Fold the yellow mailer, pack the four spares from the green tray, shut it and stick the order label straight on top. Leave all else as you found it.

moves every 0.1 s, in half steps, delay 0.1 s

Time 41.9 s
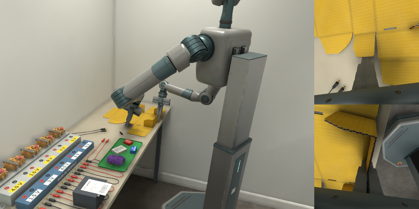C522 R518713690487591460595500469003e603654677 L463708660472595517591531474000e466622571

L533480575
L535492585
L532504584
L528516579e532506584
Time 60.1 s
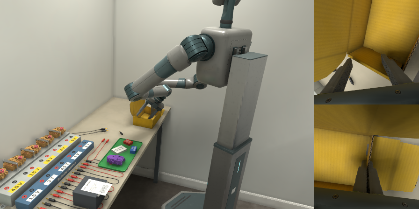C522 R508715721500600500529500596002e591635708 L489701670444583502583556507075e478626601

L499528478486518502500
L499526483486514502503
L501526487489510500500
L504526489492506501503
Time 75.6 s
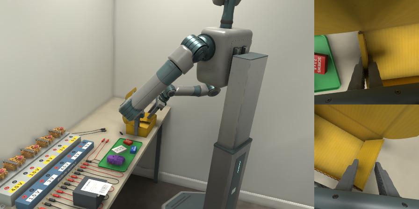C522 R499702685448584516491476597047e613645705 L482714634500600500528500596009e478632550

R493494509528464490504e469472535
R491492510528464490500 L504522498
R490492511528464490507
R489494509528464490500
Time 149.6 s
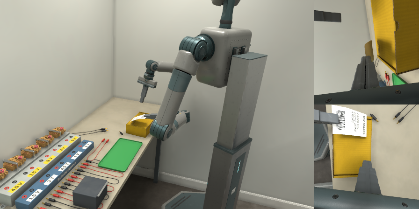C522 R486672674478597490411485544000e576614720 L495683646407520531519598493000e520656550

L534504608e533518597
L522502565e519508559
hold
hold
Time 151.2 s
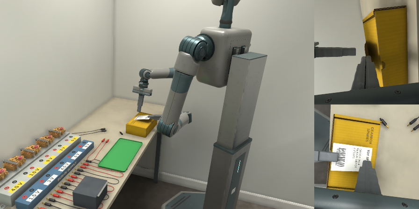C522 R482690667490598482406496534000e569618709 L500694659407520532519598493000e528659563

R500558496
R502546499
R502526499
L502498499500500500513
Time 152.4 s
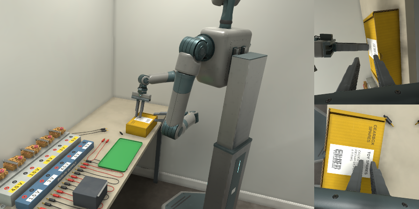C522 R482695666490598481406497533028e569620707 L513687652408521532520598492036e536660556

R556464478e534500533 L539448433e545494428
R583484470 L534450437
R578512475 L524464455
R552532484
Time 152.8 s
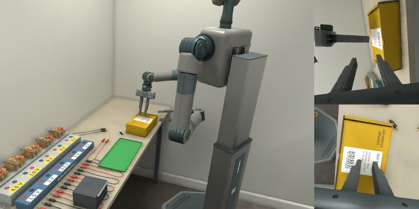C522 R493692662490598482406496533028e576622712 L519679642408522533520598492050e542659544

R523546492
R507546497
R501532497
hold
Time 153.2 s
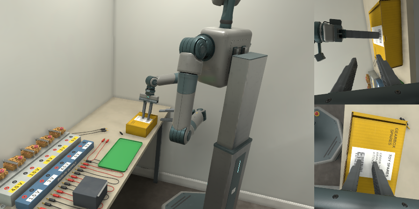C522 R495698662490598481406497533028e578625711 L519679641408521532520598492050e543659544

hold
hold
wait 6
R501492497
R504470498500500500505
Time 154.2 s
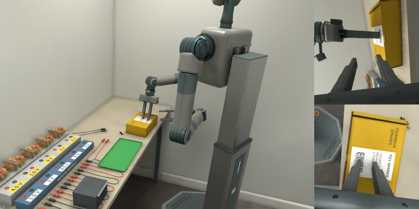C522 R495698662490598482406497533028e578625711 L519679641408521532520598492050e543659544

R510430498501504502500
R519396498504510505518 L501498497
R537384499509520511500
R555386500513528516532
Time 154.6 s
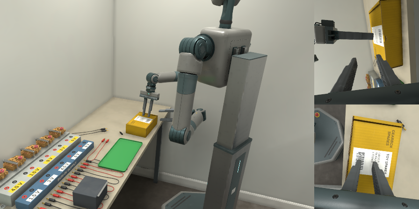C522 R497687662488598483407495536028e580621716 L519679641408521532520598493050e543659544

R566390502516534517500
R566398502516536517500
R548428501510526513500
R525462498505514507500
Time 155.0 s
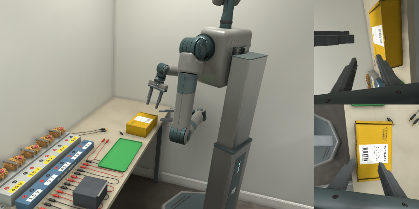C522 R507669662475597496417481552060e585621721 L519679641408521532520598492050e543659544

hold
R502498499
hold
hold
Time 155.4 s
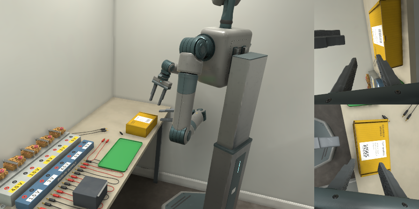C522 R509666662474596498419479555060e586621721 L519679641408521532520598492050e543659544

hold
hold
hold
hold
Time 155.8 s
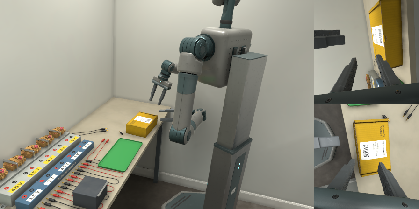C522 R509666662474596498419479555060e586621721 L519679641408521532520598492050e543659544

hold
hold
hold
hold
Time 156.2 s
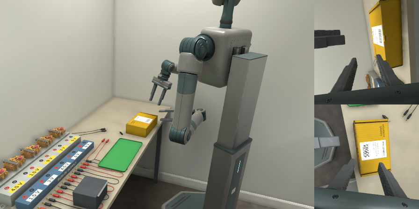C522 R509666662474596498419479555060e586621721 L519679641408521532520598492050e543659544

done
